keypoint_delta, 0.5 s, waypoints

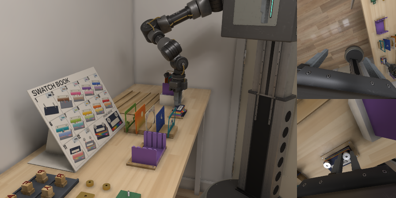R 153 444 1349, 0 100 0, 57 0 82, 22. L 356 14 730, 0 100 0, -61 0 79, 110. Base. Camera 494, 0 30 95, 100 0 0

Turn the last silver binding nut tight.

R500500500486500492515500507 L500500500 B500500500
